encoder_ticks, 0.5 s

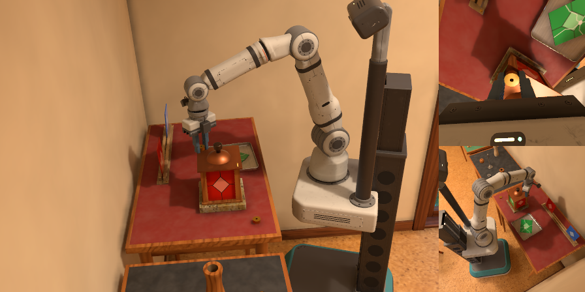R joints -32 13 98 0 68 -115, 476 256 183, 1 0 -100, -55 -84 0, 25. Torso joints 417. Base. Camera -48 1533 997, 29 -81 -51, -95 -30 -6
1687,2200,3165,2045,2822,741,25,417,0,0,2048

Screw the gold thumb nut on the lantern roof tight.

1688,2199,3166,2045,2824,1439,16,417,0,0,2048
